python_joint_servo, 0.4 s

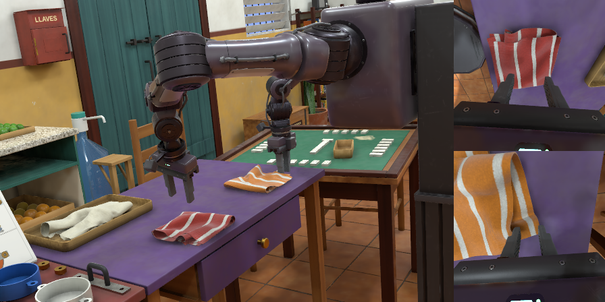R joints 95 44 -127 88 -56 6 -45, 502 -281 823, 0 2 -100, -2 -100 -2, 29. L joints 105 66 -121 109 -54 4 42, 482 258 917, 18 -26 -95, 98 1 18, 50. Torso joints 750. Base. Camera -427 1213 1341, 60 -77 -24, -80 -59 -11
right.servo_j([1.666, 0.772, -2.213, 1.536, -0.983, 0.097, -0.779])
right.gripper.move(0.029)
left.servo_j([1.832, 1.147, -2.107, 1.902, -0.941, 0.078, 0.727])
left.gripper.move(0.050)
torso.move(0.750)
base.move(0.000, 0.000, 0.000)

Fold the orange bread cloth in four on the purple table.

right.servo_j([1.688, 0.798, -2.209, 1.543, -1.000, 0.117, -0.799])
right.gripper.move(0.032)
